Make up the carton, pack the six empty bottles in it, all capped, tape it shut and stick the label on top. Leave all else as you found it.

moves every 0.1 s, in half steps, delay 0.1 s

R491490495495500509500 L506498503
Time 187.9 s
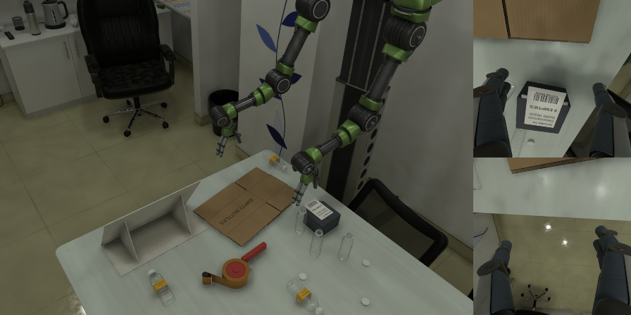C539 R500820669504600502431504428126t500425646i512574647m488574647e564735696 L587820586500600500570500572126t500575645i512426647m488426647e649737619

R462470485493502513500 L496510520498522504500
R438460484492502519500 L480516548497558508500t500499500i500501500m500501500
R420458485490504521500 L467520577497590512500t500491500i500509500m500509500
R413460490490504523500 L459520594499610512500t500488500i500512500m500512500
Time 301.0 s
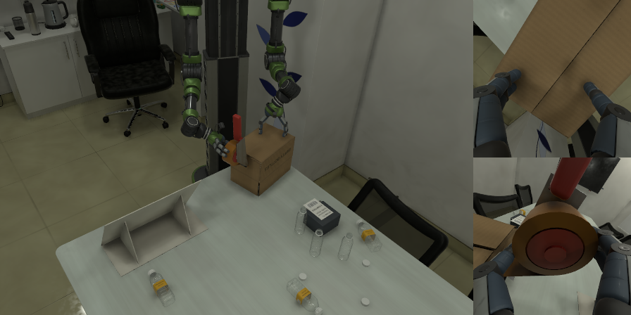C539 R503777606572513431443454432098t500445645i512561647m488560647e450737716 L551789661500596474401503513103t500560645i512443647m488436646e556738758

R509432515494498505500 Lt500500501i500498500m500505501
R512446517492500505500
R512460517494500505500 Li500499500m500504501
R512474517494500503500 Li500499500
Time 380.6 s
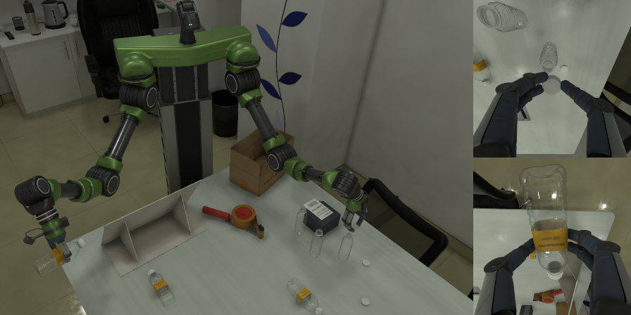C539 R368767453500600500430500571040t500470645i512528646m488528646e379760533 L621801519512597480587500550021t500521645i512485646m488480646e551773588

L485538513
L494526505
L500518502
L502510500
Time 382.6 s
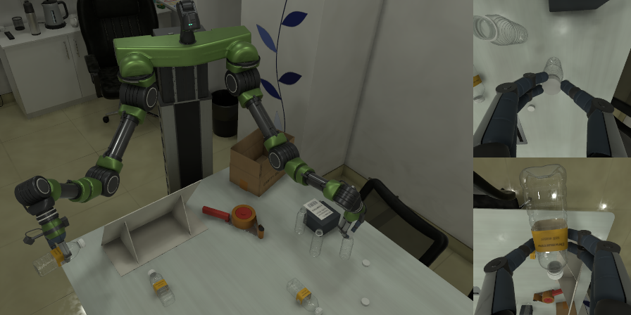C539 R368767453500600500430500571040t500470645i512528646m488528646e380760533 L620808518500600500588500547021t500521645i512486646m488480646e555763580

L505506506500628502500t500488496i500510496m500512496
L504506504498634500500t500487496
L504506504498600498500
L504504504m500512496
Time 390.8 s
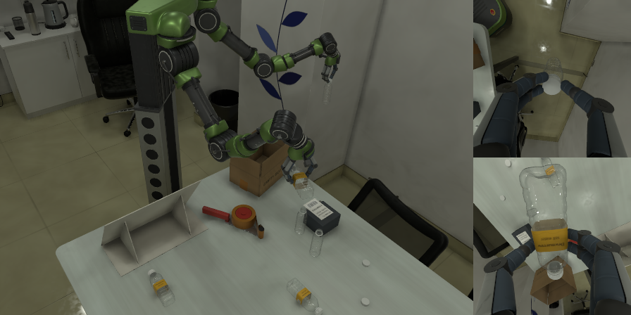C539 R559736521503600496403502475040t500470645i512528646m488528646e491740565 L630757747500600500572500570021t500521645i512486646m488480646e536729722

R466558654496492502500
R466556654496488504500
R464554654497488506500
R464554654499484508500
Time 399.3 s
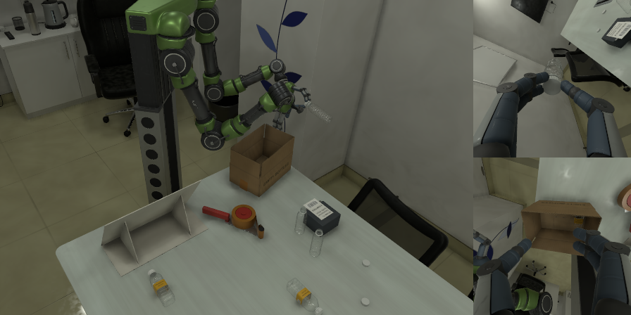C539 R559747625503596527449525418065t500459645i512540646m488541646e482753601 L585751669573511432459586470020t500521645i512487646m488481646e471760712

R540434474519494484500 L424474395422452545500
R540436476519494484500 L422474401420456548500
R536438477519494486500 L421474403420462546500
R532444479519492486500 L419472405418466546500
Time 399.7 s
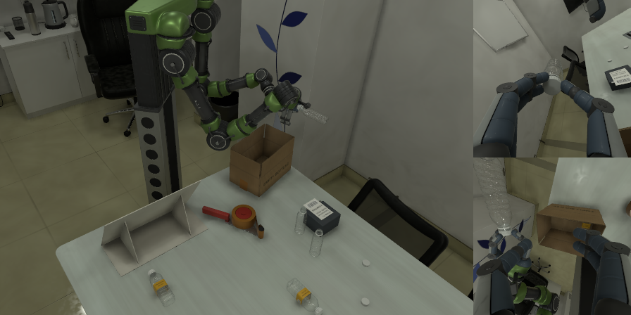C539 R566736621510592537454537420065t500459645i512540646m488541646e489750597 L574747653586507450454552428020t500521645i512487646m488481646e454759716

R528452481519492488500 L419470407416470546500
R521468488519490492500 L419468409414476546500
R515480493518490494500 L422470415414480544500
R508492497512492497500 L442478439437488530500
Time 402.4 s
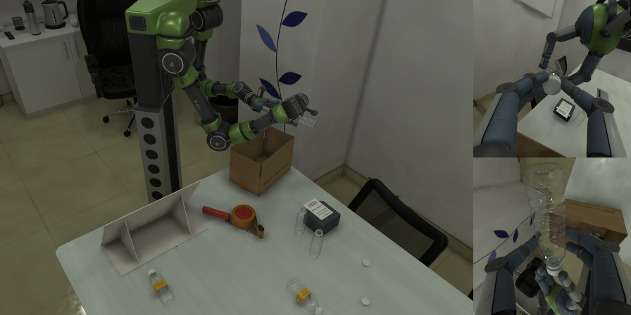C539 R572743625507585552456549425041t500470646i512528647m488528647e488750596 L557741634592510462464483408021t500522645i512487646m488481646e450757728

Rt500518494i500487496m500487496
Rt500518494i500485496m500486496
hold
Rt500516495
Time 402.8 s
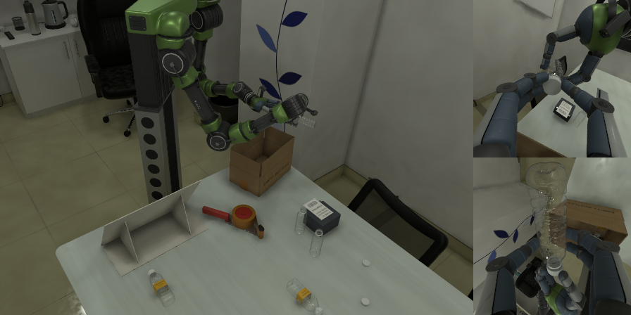C539 R572743626507585552456549425035t500474644i512527646m488526646e488750596 L557741634592510462464483408021t500522645i512487646m488481646e450757728

L498498498523502490500
L496498496562508474500
L497498494599510459500
L498500496624512450500
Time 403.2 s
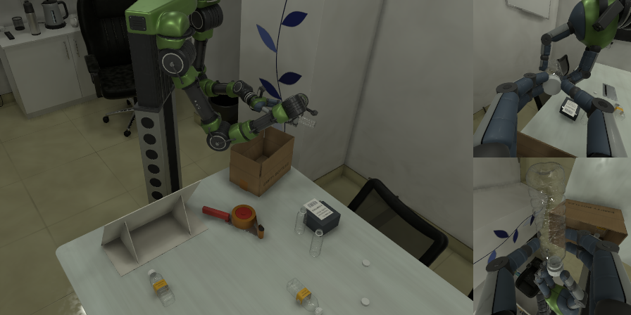C539 R572743625507585552456549425035t500474644i512526646m488526646e488750596 L557741633592509461460511409021t500522645i512486646m488481646e452757727

L500502498634512445500t500490497m500510496
L500502500638512445500t500489497i500507498m500511496
L500502500638512445500t500488496i500508497m500512496
L498504500638512445500t500487496i500509497m500513496
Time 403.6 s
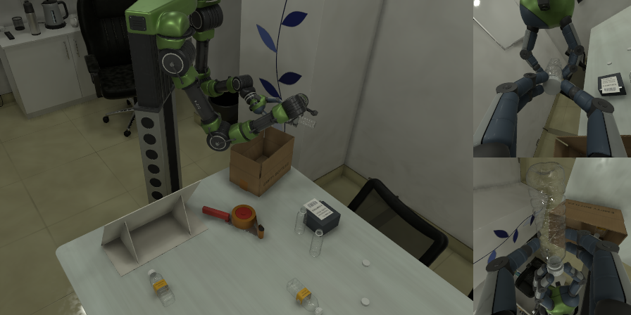C539 R572743625507585552456549425035t500474644i512526646m488526646e488750596 L557741632592509461470580447020t500521645i512486646m488481646e459759722

L498504500639512445500
L498504500639512445500m500513495
L498504500639512445500
L498504502637512443500
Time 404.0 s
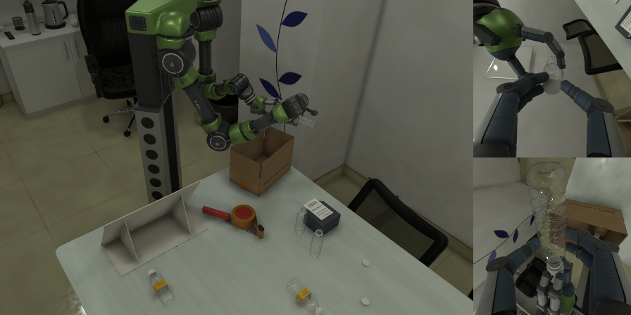C539 R572743625507585552456549425035t500474644i512526646m488526646e488750596 L557742632592510461499598521020t500521645i512487646m488481646e466760715

L500504502637512443500t500489497i500507498m500511496
L500504504637512443500t500488496i500508497m500512496
L501504506637512443500t500489496i500506497m500511496
L501502506639514443500t500487496i500508498m500512496
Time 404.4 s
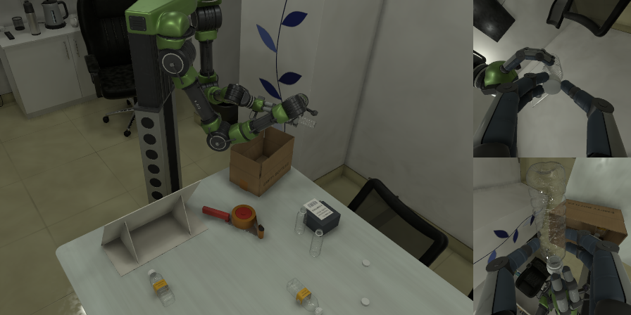C539 R572743625507585552456549425035t500474644i512526646m488526646e488750596 L557743632592510461529552581020t500521645i512487646m488481646e467760713

L501502508639514443500t500487495i500508497m500513495
L501500508639512443500
L503500508637512441500
L503498508637514441500
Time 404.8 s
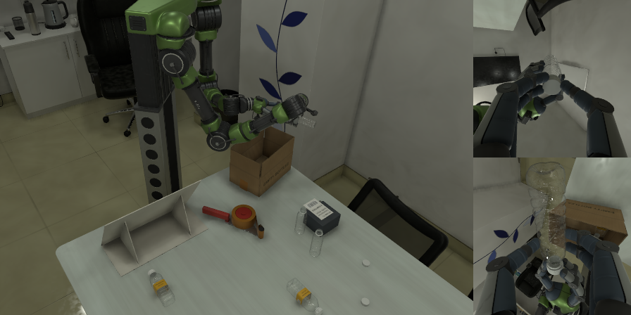C539 R572743625507585552456549425035t500474644i512526646m488526646e488750596 L558743633592510461539461583020t500521645i512487646m488481645e466760717

L501498508626512446500
L501496506601510459500
L498498504575508469500
L500496502558506475500
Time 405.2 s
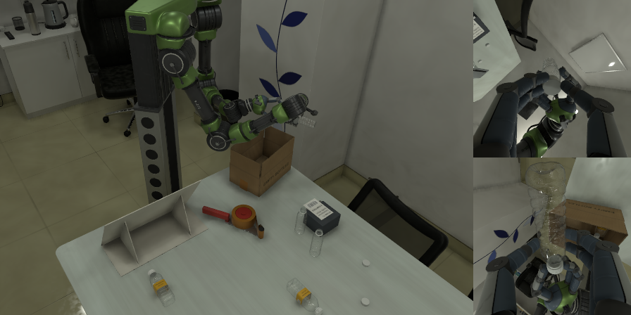C539 R572743626507585552456549425035t500474644i512526646m488526646e488750596 L558743634592511462529416546020t500521645i512487646m488481645e462759723

L500496502550506477500
L500496502548506477500t500488497i500506499m500511497
L498498502543504482500t500490497i500504499m500509497
Lt500489497i500505499m500511497
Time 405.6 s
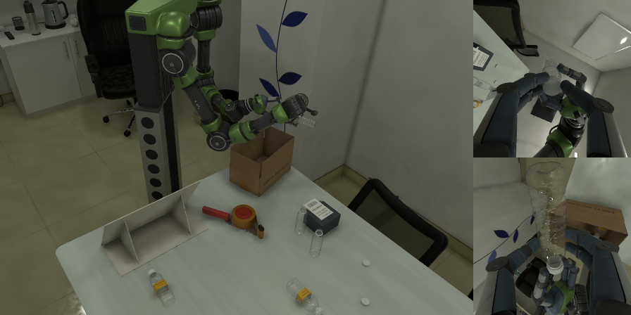C539 R572743625507585552456550425035t500474644i512526646m488526646e488750596 L558743634592510462521405524020t500521645i512487646m488481645e460758726

L498498502513502493500t500487495i500507497m500512496
Lt500486495
R498498500498500500500
hold
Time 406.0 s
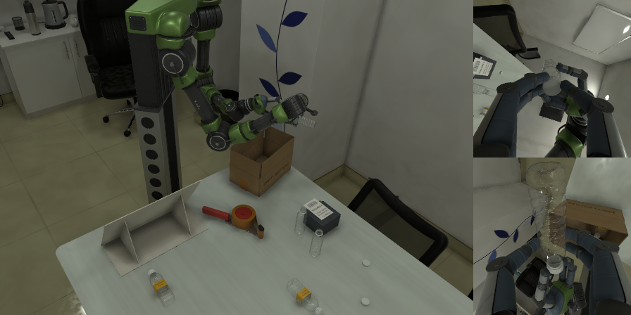C539 R572743625507585552456550425035t500474644i512526646m488526646e488750596 L558743634592510461518403518020t500521645i512487646m488481645e459758726

hold
Rt500514497 Lt500489496i500506498m500510497
Rt500512497i500488497m500489497 Lt500496499i500502499m500504499
R496500500t500511498i500489497m500490498 Lt500501500i500499500m500499500
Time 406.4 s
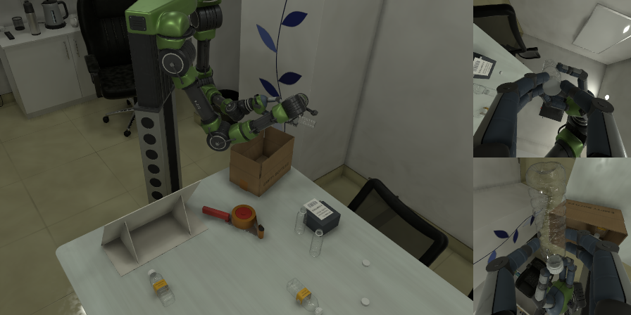C539 R572743626507585552456549425035t500474645i512526646m488526646e488750596 L558743634592510461518403518021t500522645i512487646m488480645e459758726

Rt500511498 Lt500502500i500498500m500498500
Rt500510498i500490498m500491498 Lt500503500i500497500m500497500
Lt500504500i500496500m500496500
Ri500491498m500492498 Lt500511500i500484500m500487500
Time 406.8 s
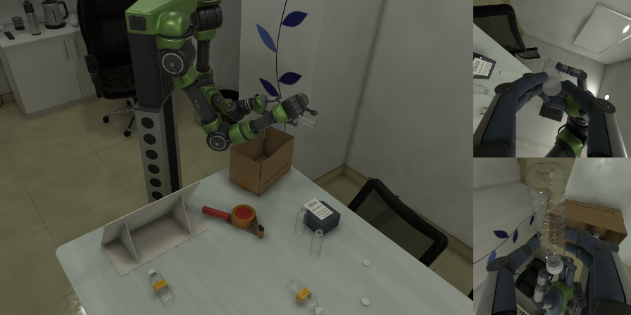C539 R572743625507585552456549425036t500473645i512526646m488526646e488750596 L558743634592510461518403518029t500526645i512483646m488476646e459758726

Lt500508500i500484501m500489501
Lt500506500m500493501
Li500494500
Rt500510497 L496498500
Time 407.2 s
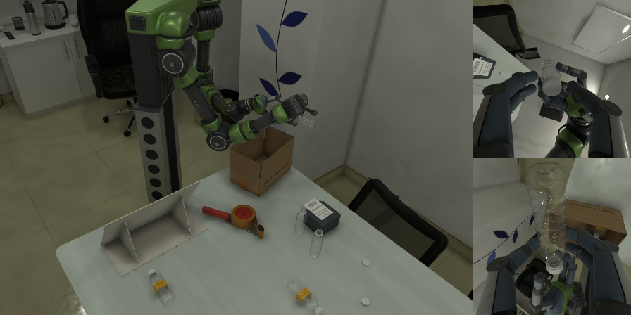C539 R572743625507585551456549425036t500473645i512526646m488526646e488750596 L558743634592510462518403518048t500533645i512469647m488467647e459758726

Rm500493498 L482496506
L465496513
Ri500492498 L444494523
R494500503498500500500 L431492535502498500500
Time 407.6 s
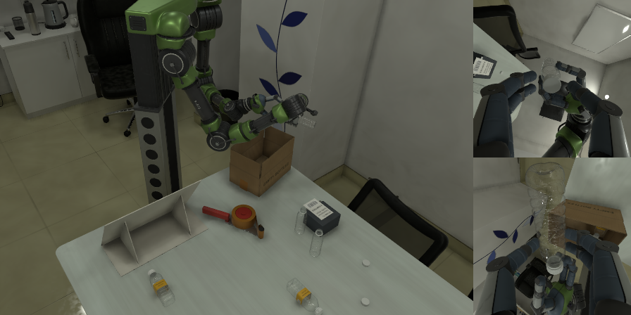C539 R572743625507585552456549425036t500473645i512526646m488526646e488750596 L553742636592510462518403518048t500533645i512468646m488467647e458758729

R474524519488504505500 L444500567514494499500
R449552535473508511500 L469508601526490498500
R426578549463512515500 L507518620530484501500
R415588556457514516500 L537522621526478504500
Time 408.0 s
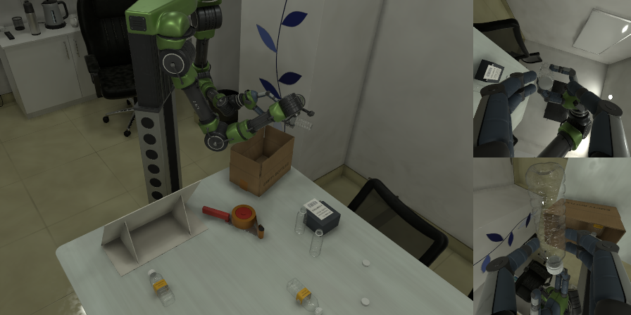C539 R566750629504591542452538421036t500473645i512527646m488526646e483753600 L549743649593513467517402508048t500533645i512468646m488467647e452754742

R411590555457514516500 L564524605517476506500
R410590553455514514500 L584526587509476509500
R410590549457514514500 L597526573503478512500
R408590547457512510500 L603524569501478512500
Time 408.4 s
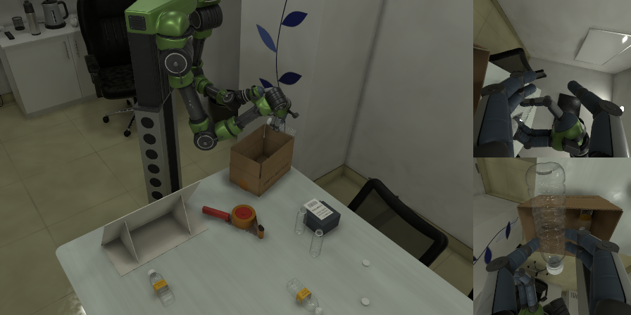C539 R550767639497599515442511419036t500473645i512527646m488527646e469757606 L563748666596521481522402503048t500533645i512468646m488467647e444753737

R406588547459512508500 L603518571503480512500
R406584545460510504500 L599514571505484512500
R429562535470506503500 L571508556505488508500
L541504532
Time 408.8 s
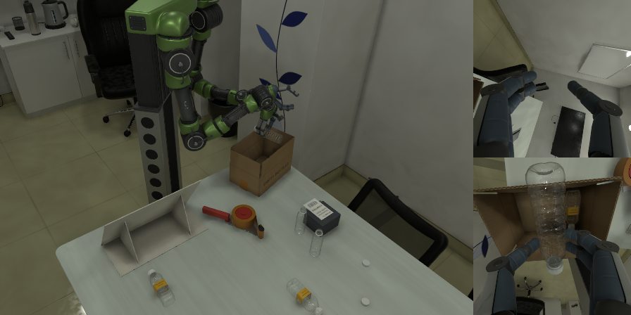C539 R537779645495600496438494422036t500473645i512527646m488527646e456759607 L577751676596526490526404503048t500533645i512468646m488467647e445756726

R484512505
hold
hold
hold
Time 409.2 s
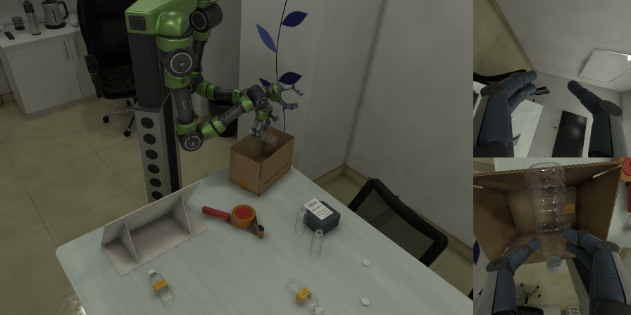C539 R536780645495600494438492422036t500473645i512527646m488527646e455759606 L579751677596526491527404503048t500533645i512468646m488467647e446756725

hold
hold
L496498498
L496498498
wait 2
R496542498
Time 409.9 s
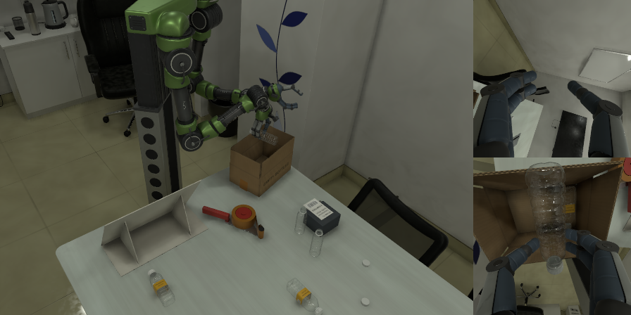C539 R536780645495600494438492422036t500473645i512527646m488527646e455759606 L579751677596526491527404503048t500533645i512468646m488467647e446756725

R494586497
R491624493
R491634491
R489636489
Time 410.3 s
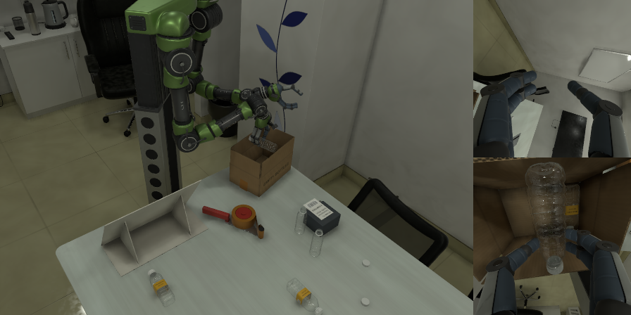C539 R535796645494600494438491422036t500473645i512527646m488527646e449760604 L579751677596526491527404503048t500533645i512468646m488467647e446756725

R489636489
R489636489
R491636491500500498500
R489636491
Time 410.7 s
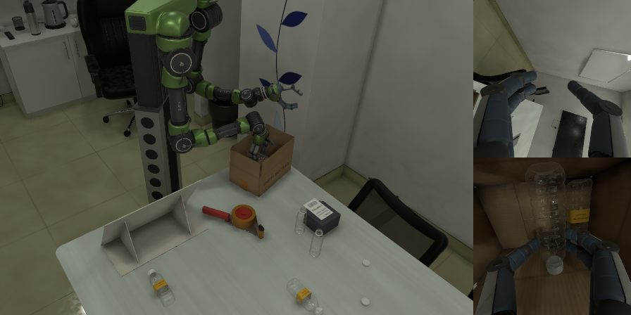C539 R534819643494600494438491422036t500473645i512527646m488527646e445760603 L579751677596526491527404503048t500533645i512468646m488467647e446756725

R489630491
R491600493
R493566495t500507499i500493499m500494499
Rt500502500i500498500m500498500
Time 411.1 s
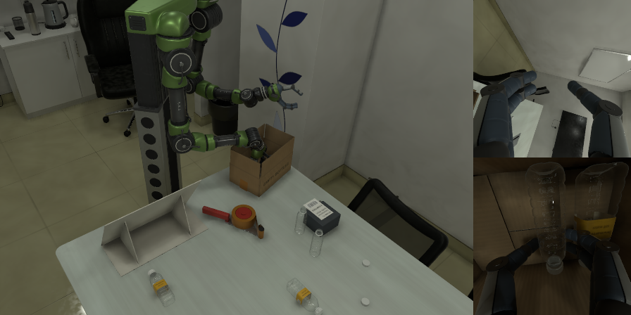C539 R533836642494600493438491422036t500473645i512527646m488527646e446760603 L579751677596526491527404503048t500533645i512468646m488467647e446756725

R498512498t500499500i500501500m500501500
Rt500498500i500502500m500502500
R498500500t500497500i500503500m500503500
Rt500497500i500504500m500504500
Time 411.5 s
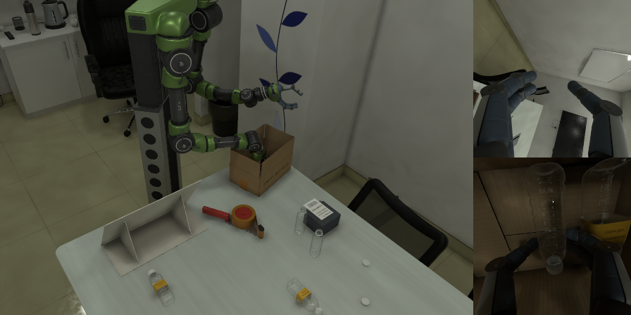C539 R533838642495600494438492422042t500470646i512529647m488529646e446760603 L579751677596526491527404503048t500533645i512468646m488467647e446756725

Rt500494500i500506500m500506500
hold
hold
hold
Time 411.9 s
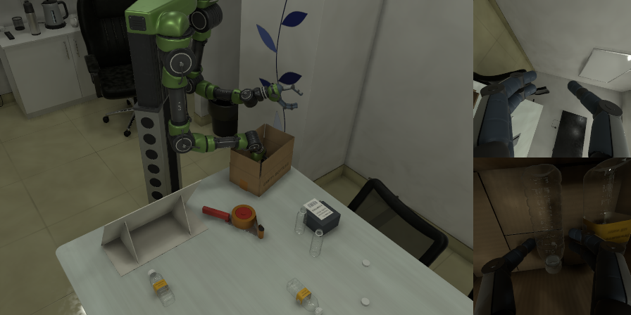C539 R532838642495600493438492422053t500465645i512534647m488534646e446760603 L579751677596526491527404503048t500533645i512468646m488467647e446756725

hold
hold
R500478500
R500452502
R503416506
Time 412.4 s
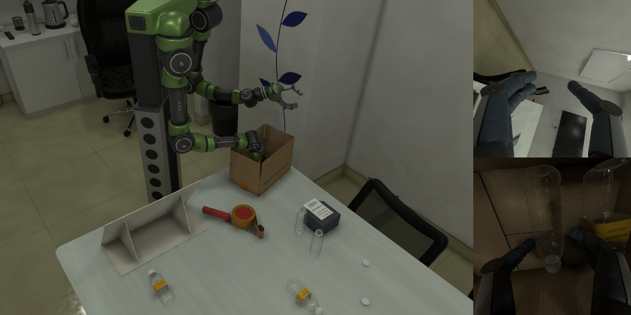C539 R533836642495600493438492422053t500464645i512535647m488535646e445760603 L579751677596526491527404503048t500533645i512468646m488467647e446756725

R505388508
R507368509
R507360509
R505358510
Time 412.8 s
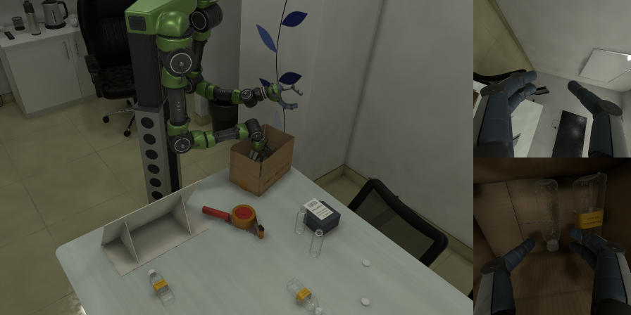C539 R534816643495600494438492422053t500464645i512535647m488535646e445760602 L579751677596526491527404503048t500533645i512468646m488467647e446756725

R505358510
R505360508
R506364501498498500500t500496500i500504500m500504500
R516392458491488489500t500494500i500506500m500506500
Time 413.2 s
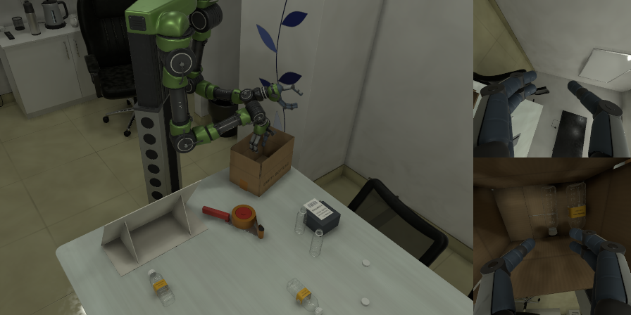C539 R535791644496600493438492422057t500463646i512536647m488536646e449760604 L579751677596526491527404503048t500533645i512468646m488467647e446756725

R526426411482478480500t500494500
R534456372473468472500
R535472356467464473500
R534482350462464475500
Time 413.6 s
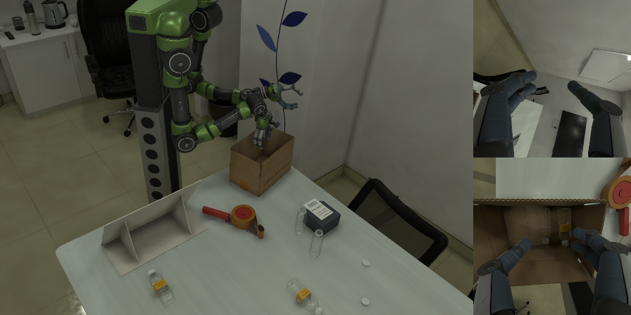C539 R541783625512597480451488414065t500458645i512540647m488540646e448760604 L579751677596526491527404503048t500533645i512468646m488467647e446756725

R532488350460464480500
R530492353459464486500
R529496355457464490500
R525502355457466496500
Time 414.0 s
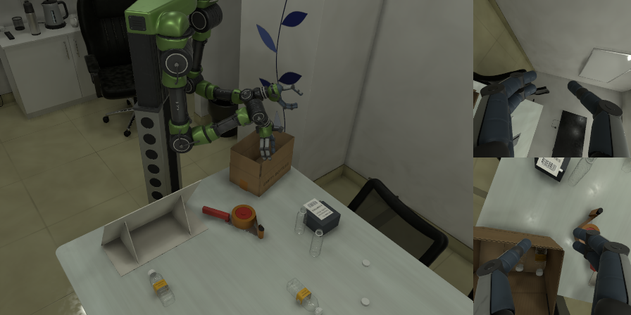C539 R546782603524591465465474410065t500458645i512540647m488540646e447760604 L579751677596526491527404503048t500533645i512468646m488467647e446756725

R521504355458466498500
R515508356458464504500
R511510358461464508500
R505512361463464511500
